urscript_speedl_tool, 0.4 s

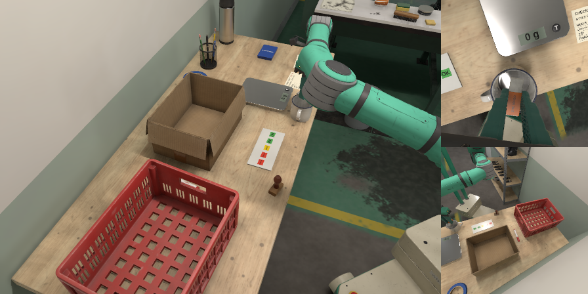R 322 839 1081, 0 100 1, 75 0 66, 21. Camera 953, 0 72 69, 100 0 0

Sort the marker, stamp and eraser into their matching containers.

speedl(in_tool([0.000, -0.001, 0.119, 0.00, 0.00, 0.00]), a=5)
rq_move(255)
